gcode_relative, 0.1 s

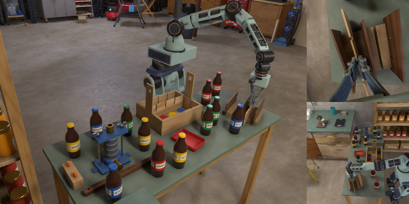R 621 25 85, 1 1 -100, -98 -19 -1, 5. Base. Camera 1082 -1294 779, -60 63 -49, 71 70 5

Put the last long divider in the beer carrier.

G91 G1 X0.0 Y0.0 Z9.0 A0.0 B0.0 C0.0 S0.0
